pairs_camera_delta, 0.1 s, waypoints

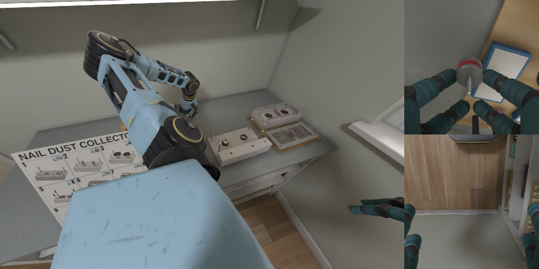R 349 193 233, 0 66 75, -30 -72 63, 112, tips 19 -66 131, 19 66 131, -19 66 131, -19 -66 131. L -80 -111 764, -12 51 85, -81 44 -38, 23, tips 19 17 131, 19 -22 131, -19 -9 129, -19 9 129. Base. Head 72 49. Camera 578, 0 -66 -75

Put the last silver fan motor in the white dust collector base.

R: position x=+0 y=+0 z=+1 | L: position x=+7 y=+1 z=-2 rotation rx=-0.3 ry=-0.4 rz=-0.1 grip=-15 thumb thumb_x=+0 thumb_y=-6 thumb_z=-2 index index_x=+0 index_y=+10 index_z=-3 middle middle_x=+0 middle_y=+0 middle_z=+0 ring ring_x=+0 ring_y=+0 ring_z=+0 | base forward=+0 left=+0 turn_left=+0.0
